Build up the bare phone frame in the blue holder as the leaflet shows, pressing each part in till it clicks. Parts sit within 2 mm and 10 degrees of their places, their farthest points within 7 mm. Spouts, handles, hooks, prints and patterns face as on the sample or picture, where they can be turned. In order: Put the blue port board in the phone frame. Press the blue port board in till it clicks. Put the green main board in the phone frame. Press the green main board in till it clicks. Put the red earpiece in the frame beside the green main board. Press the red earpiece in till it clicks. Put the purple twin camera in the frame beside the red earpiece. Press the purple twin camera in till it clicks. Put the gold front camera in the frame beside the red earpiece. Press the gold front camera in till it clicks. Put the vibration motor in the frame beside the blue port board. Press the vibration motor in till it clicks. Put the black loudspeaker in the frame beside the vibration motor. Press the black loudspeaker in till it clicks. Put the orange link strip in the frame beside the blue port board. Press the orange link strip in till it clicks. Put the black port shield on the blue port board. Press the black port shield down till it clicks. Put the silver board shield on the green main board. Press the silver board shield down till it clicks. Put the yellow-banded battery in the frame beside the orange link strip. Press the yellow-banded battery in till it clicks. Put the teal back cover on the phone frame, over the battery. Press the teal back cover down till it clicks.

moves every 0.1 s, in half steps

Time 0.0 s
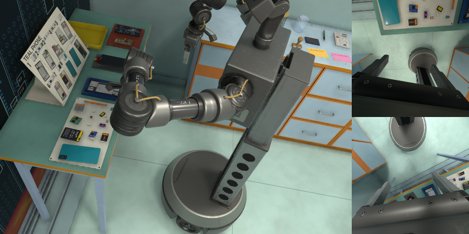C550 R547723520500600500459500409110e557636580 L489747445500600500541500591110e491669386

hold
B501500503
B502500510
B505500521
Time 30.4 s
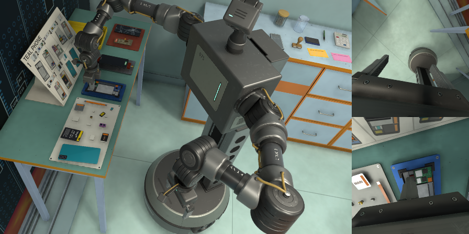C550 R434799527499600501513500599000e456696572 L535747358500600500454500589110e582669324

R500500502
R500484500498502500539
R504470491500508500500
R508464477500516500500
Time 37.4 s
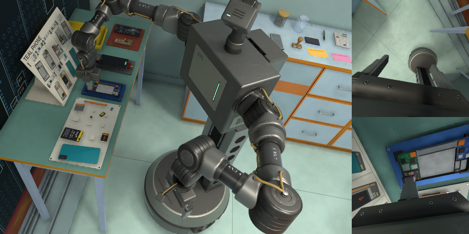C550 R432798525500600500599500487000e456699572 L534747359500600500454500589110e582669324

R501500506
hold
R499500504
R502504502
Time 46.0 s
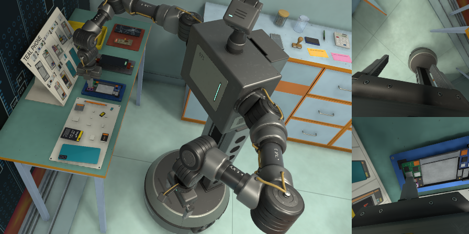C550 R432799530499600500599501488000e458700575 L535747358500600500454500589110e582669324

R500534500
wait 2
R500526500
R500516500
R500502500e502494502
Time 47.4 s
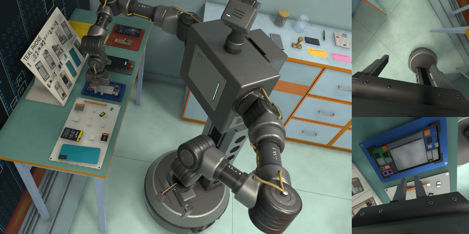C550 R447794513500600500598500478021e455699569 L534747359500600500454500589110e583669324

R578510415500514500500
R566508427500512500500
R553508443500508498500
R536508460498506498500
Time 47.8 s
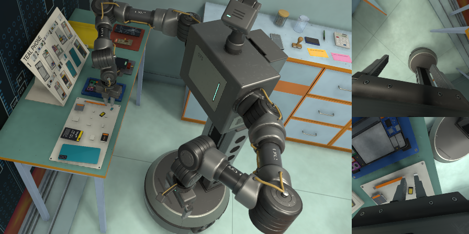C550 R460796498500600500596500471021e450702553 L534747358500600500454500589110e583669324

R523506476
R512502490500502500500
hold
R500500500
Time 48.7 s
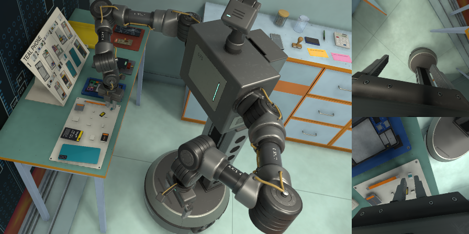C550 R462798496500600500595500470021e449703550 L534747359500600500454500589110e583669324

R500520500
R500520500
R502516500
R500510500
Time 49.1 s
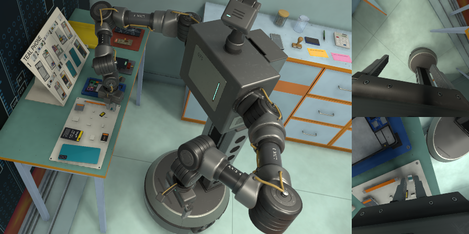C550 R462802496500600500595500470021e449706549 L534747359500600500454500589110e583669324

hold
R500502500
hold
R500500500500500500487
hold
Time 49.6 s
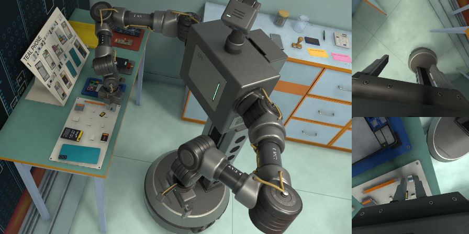C550 R462802496500600500595500470018e449707549 L534747359500600500454500589110e583669324

hold
hold
hold
R502500500500500500497
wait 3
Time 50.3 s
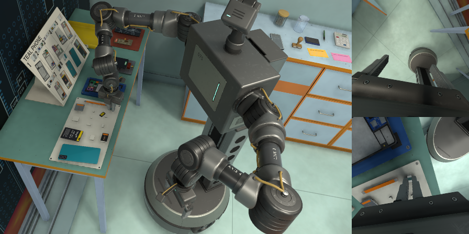C550 R462802496500600500595500470011e449707549 L534747359500600500454500589110e583669324

R500494500
R500488500
R500480502
R499474504
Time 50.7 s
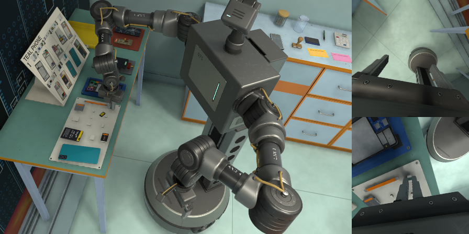C550 R462800497500600500595500470011e449705549 L534747359500600500454500589110e583669324

R499472514500498500500
R501476529500494500500
R499486549500490500500
R500496567500486500500e520488567
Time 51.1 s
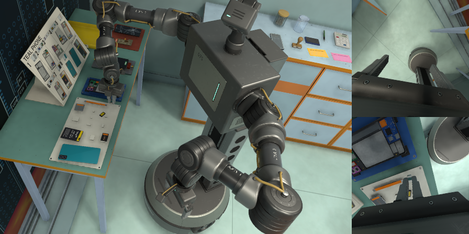C550 R462795504500600500597500475011e450702556 L534747358500600500454500589110e583669324

R501504582500484500500e528488580
R501508584500484500500e535496586
R500508569500486500500e534502571
R501508551500490500500e528504550
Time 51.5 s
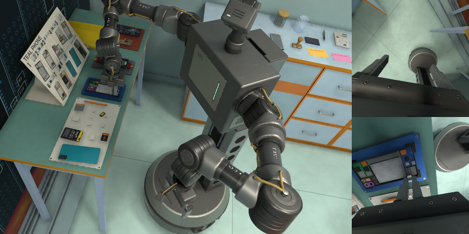C550 R462796520500600500599500486011e457701573 L534747359500600500454500589110e583669324

R501508529500494500500e515500527
R500506512e506498511
Re502500502
hold
hold
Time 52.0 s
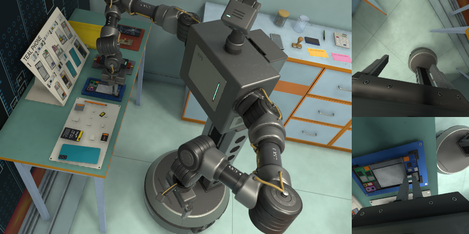C550 R462797522500600500599500487011e459701576 L534747358500600500454500589110e583669324

hold
R500504500
R500508498
R500508500
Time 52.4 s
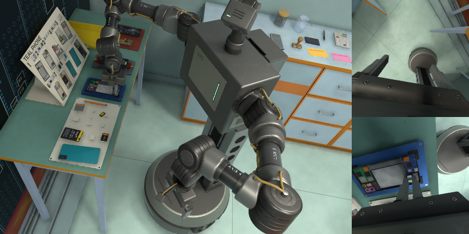C550 R462798522500600500599500487011e459701576 L534747359500600500454500589110e583669324

R500506500500500500505
hold
hold
R500500500
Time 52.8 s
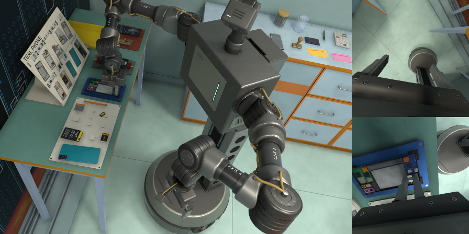C550 R462799522500600500599500487016e459702576 L534747359500600500454500589110e583669324

hold
R500496500
R500492500500500500484
R502492502
hold
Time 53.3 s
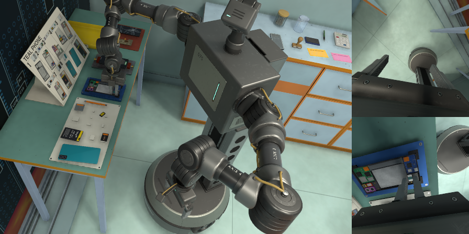C550 R462798522500600500599500487014e459701576 L534747359500600500454500589110e583669324

R502500502
R500502502
R500504502
R500510502
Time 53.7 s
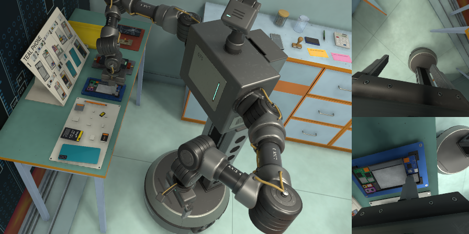C550 R462798523500600500599500487000e459702577 L534747359500600500454500589110e583669324

R500518500
R500524500
R500530500
R500532500500500498500
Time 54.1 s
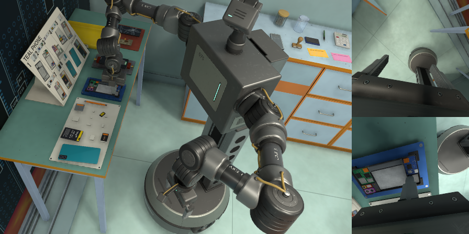C550 R462799523499600500599501487000e459702577 L535747358500600500454500589110e582669324

R500534500
hold
hold
R500526502
R500516502
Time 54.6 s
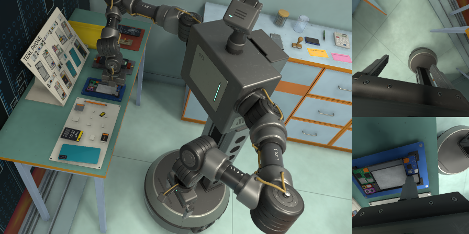C550 R462799523499600501599501487000e459702576 L535747358500600500454500589110e583669324

R500500500
R500484500498498498538
R499470494500492500500
R497466481500484502500
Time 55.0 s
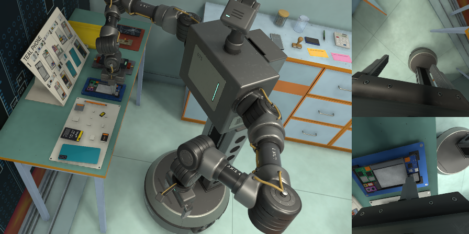C550 R462797523501600500599499488000e459701577 L534747359500600500454500589110e583669324

R492478464500470500500
R485490447500454500500
R478502429500436500500e465496426
R475506416500424500500e463500412
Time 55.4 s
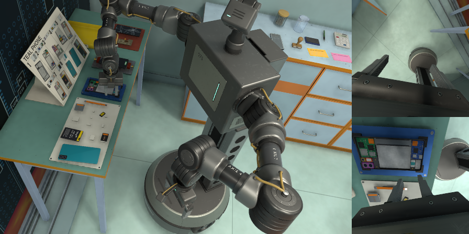C550 R459794512500600500598500522038e454699566 L534747359500600500454500589110e583669324

R476508410500420500500e466500406
R478510411500420500500
R479510423500428500500
R482508440500442500500
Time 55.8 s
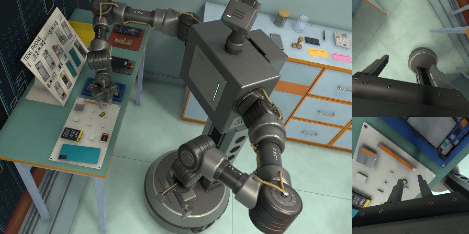C550 R455795494500600500571500570038e448700548 L534747358500600500454500589110e583669324

R487506459500460500500
R492506474498476502500
R498502489498490502500
hold
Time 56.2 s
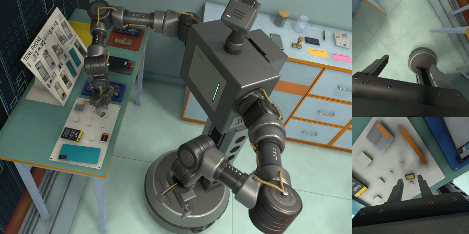C550 R453797488500600500555500583038e447700542 L534747359500600500454500589110e583669324

R500500500500500500500
hold
hold
R500504500
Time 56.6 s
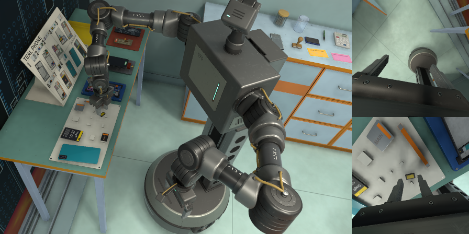C550 R453797488500600500555500583038e447700541 L534747359500600500454500589110e583669324

R500510500
R500516500
R500518500
R500518500
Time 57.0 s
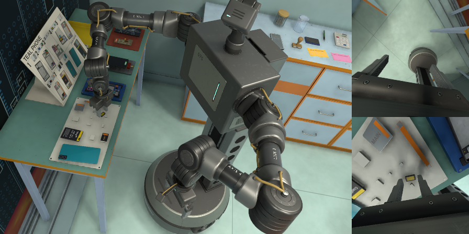C550 R453799488500600500555500583038e447702541 L534747359500600500454500589110e583669324

R500516500
R500510500
R500506500
hold
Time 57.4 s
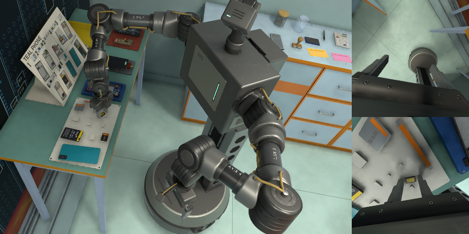C550 R453802487500600500555500583038e447704541 L534747359500600500454500589110e583669324

hold
R500498500500500500484
hold
R500500500
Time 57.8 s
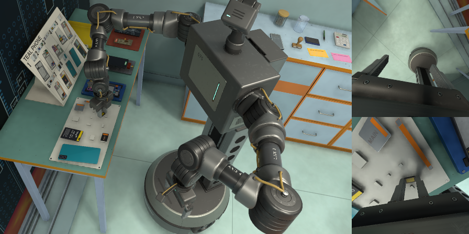C550 R453802487500600500555500583027e447704541 L534747359500600500454500589110e583669324

hold
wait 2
R500494500
R500488502
R500480502
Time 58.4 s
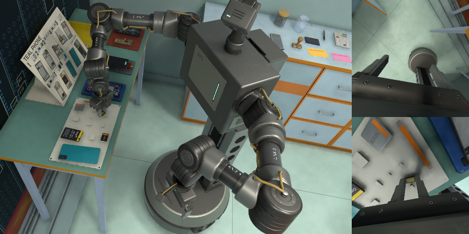C550 R453800488500600500555500583027e447703541 L534747359500600500454500589110e583669324

R501474504
R506474511500494500500
R512476525500490500500
R520486546500482500500e507482542
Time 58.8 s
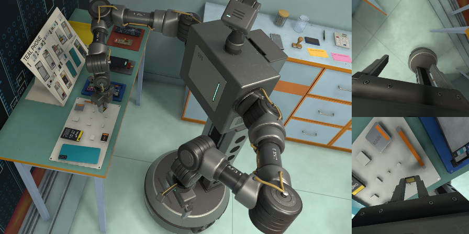C550 R454795491499600500551500586027e448700544 L534747358500600500454500589110e583669324

R527494566500476498500
R532502581500470498500
R536504592500464500500
R538506592500464500500
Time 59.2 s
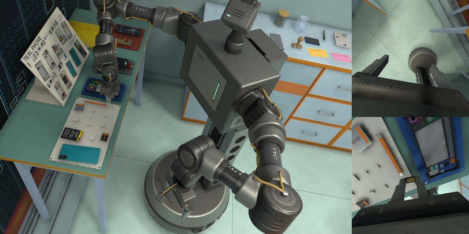C550 R461795509500600500530500596027e451699560 L534747359500600500454500589110e583669324

R534508581500470500500
R527508564500476500500
R518506544502482500500
R511506526502490498500
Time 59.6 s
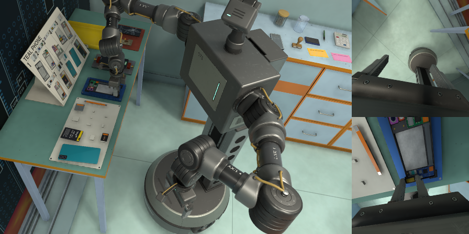C550 R466797521500600500514500599027e457700573 L534747359500600500454500589110e583669324

R504504511500496500500
hold
R500500500500500500500
hold
hold
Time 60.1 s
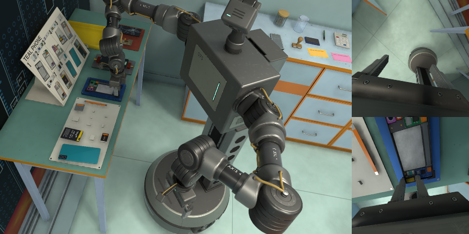C550 R466797522500600500513500599027e458700575 L534747359500600500454500589110e583669324

R500502502
R500506502
R500506502
R500504500500500500510
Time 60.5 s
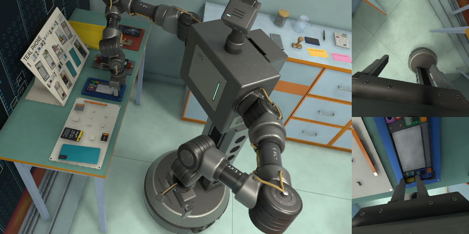C550 R466798522500600500513500599027e458701575 L534747359500600500454500589110e582669324

R500502500500500500506
hold
hold
hold
R500498500
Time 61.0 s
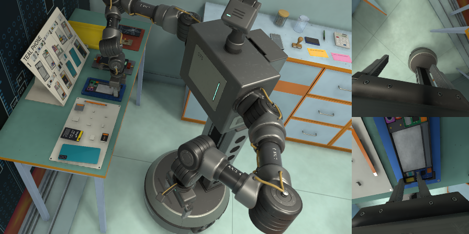C550 R466798522500600500513500599033e458701575 L534747359500600500454500589110e582669324

R500496500500500500467
hold
R498498500
R496500501
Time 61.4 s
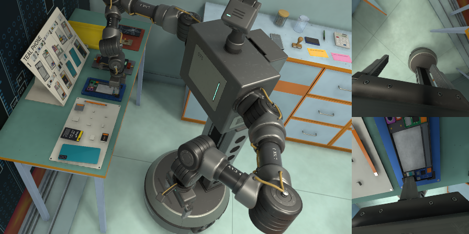C550 R466798522500600500513500599000e458700575 L534747359500600500454500589110e582669324

R494500501
R496500501
R498500502
R500504502
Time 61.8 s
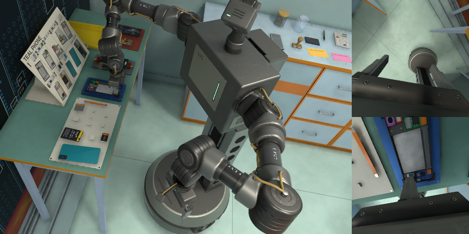C550 R465798522500600500513500599000e458700575 L534747359500600500454500589110e583669324

R500508500
R500516500
R500522500
R500526500
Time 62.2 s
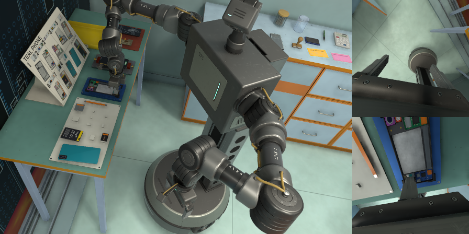C550 R465799522499600500513500599000e458701575 L535747359500600500454500589110e582669324

R500530500
hold
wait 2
R500524500
R500514500e497500495
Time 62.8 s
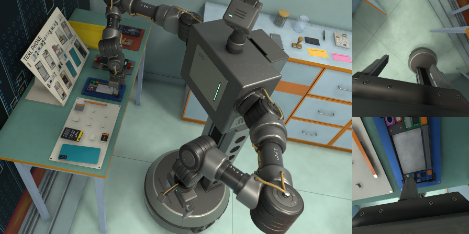C550 R465799522499600500513500599000e458701575 L535747358500600500454500589110e582669324

R500500500
R498484498500500500519
R493470493
R486468487
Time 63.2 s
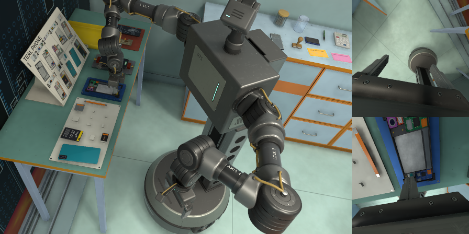C550 R464796522500600500513500599007e458699575 L534747359500600500454500589110e583669324

R470480474
R452494461
R436506448
R429510442
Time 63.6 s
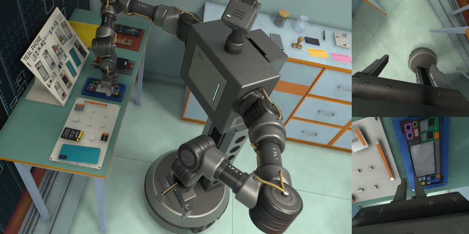C550 R455794514500600501513500599019e454697568 L534747359500600500454500589110e583669324

R433510445e476502441
R445510454e481500448
R463508469e488500465
R477506482e494504479
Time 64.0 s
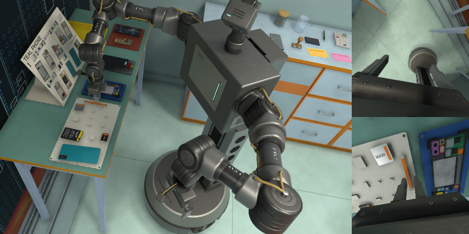C550 R444796505500600501513499599019e450698557 L534747358500600500454500589110e583669324

R489504492e497504491
Re499500496
hold
hold
